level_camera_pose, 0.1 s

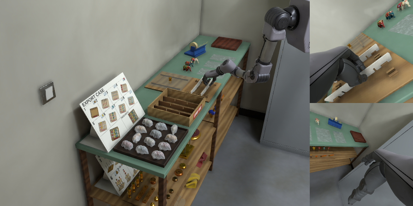R 1021 736 2158, 0 100 0, -23 0 97, 96, tips 15 -12 123, 26 105 124, 5 106 125, -16 106 122, -40 102 103. L 384 1037 2001, -12 99 7, 86 14 -49, 12, tips 15 -33 124, 22 -60 126, 5 -60 125, -11 -40 66, -27 -38 59. Base. Camera 1081, 0 51 86, 100 0 0
R755684789500600500477500597096t500500500i500500500m500500500r500500500l500500500 L596759750488599507586514451012t500500500i500500500m500500500r500500500l500500500 B500500500

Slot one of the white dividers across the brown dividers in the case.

L596760750488599508586514451003t500496500i499506500m500505500
